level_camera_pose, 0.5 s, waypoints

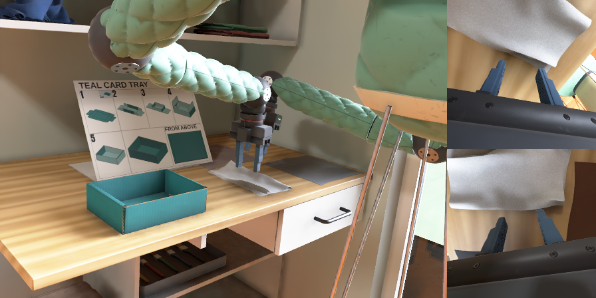R 127 338 1338, -16 97 -21, -81 -1 58, 49. L 96 352 1196, 0 100 0, 80 0 -60, 50. Base. Camera 1221, 2 25 97, 100 -7 0
R532585585484597479419499558049 L524588549500600500580500440050 B500500500

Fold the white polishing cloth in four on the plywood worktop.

R535591574476595481437500578049 L519592561500600500564500423050
